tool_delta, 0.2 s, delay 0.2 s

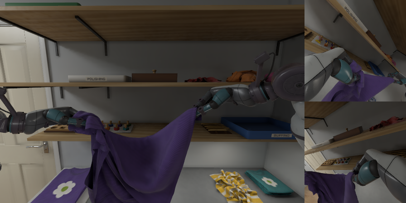R 159 103 423, -78 62 7, 1 -10 99, 0, tips 22 48 154, 31 64 155, 7 62 154. L -235 141 417, 96 26 -2, -2 -1 -100, 0, tips 24 -46 154, 30 -65 156, 11 -61 155. Base. Head 0 9. Camera 1556, 0 15 99, 100 0 0

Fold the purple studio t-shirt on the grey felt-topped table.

R559505470497490496500t505539481i497472487m500490494 L433500534500484500500t503459480i498529486m496513492 B500500500 E500501
